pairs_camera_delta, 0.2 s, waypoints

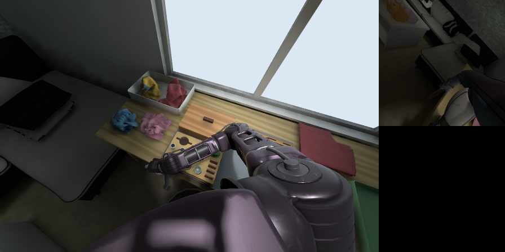R -157 228 620, 0 54 84, -98 -17 11, 73, tips 13 -3 104, 20 80 107, 5 84 105, -9 34 55, -18 33 50. Base. Head -21 57. Camera 1509, 0 -54 -84

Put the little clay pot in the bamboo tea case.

position x=+55 y=+1 z=-3 rotation rx=+0.0 ry=+4.0 rz=+6.4 grip=-2 thumb thumb_x=+0 thumb_y=+0 thumb_z=+0 index index_x=+1 index_y=+3 index_z=-1 middle middle_x=+0 middle_y=-2 middle_z=+0 ring ring_x=+0 ring_y=+0 ring_z=+0 little little_x=+0 little_y=+0 little_z=+0 | base forward=+0 left=+0 turn_left=+0.0 | head pan=+0.1 tilt=+0.0
